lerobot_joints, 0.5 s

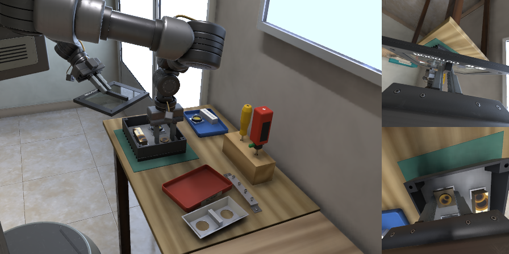R joints 78 41 -111 108 -65 -18 86, 433 -289 29, 0 0 -100, -93 36 0, 43. L joints 54 36 -92 124 -20 -29 64, 390 -8 122, 21 -79 -58, 96 27 -1, 11. Torso joints 787. Base. Camera -219 -1026 658, 63 59 -50, 71 -70 6
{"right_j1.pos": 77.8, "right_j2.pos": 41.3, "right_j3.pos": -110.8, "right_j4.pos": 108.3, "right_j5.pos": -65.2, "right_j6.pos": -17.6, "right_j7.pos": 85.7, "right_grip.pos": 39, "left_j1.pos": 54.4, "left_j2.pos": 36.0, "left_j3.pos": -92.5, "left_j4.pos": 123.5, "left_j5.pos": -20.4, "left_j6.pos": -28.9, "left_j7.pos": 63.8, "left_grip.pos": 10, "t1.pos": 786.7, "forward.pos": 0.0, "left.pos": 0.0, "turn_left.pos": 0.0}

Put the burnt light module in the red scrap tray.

{"right_j1.pos": 81.5, "right_j2.pos": 42.3, "right_j3.pos": -109.3, "right_j4.pos": 112.4, "right_j5.pos": -69.1, "right_j6.pos": -15.2, "right_j7.pos": 89.2, "right_grip.pos": 37, "left_j1.pos": 54.3, "left_j2.pos": 36.1, "left_j3.pos": -92.4, "left_j4.pos": 123.6, "left_j5.pos": -20.1, "left_j6.pos": -28.7, "left_j7.pos": 63.5, "left_grip.pos": 0, "t1.pos": 786.8, "forward.pos": 0.2, "left.pos": 0.0, "turn_left.pos": 0.0}
